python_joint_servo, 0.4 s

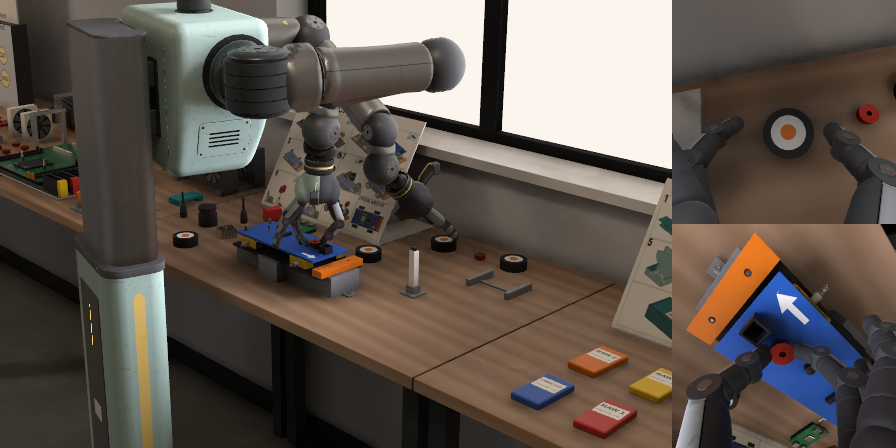R joints 91 5 -109 121 -71 -6 51, 304 20 873, -6 3 -100, -89 46 6, 16, tips 0 -19 144, 23 78 145, 0 14 146, -23 77 145. L joints 89 11 -126 92 -47 -48 -104, 645 64 832, 71 5 -70, 0 -100 -7, 76, tips 0 47 144, 23 -103 129, 0 -46 146, -23 -103 129. Torso joints 755. Base. Camera -624 -1819 1623, 44 83 -33, 88 -47 0
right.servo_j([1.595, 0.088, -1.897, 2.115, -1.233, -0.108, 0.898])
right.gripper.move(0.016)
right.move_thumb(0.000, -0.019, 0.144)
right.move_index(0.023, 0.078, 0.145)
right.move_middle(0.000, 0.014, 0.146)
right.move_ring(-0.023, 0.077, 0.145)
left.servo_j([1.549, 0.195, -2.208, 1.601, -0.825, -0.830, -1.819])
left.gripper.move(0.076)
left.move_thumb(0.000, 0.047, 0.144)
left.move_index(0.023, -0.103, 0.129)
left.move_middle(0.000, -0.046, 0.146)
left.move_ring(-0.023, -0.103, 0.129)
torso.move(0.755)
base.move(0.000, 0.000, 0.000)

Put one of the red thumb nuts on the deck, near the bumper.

right.servo_j([1.594, 0.089, -1.898, 2.115, -1.233, -0.107, 0.895])
right.gripper.move(0.017)
right.move_thumb(0.000, -0.020, 0.144)
right.move_middle(0.000, 0.015, 0.145)
left.move_thumb(0.000, 0.048, 0.144)
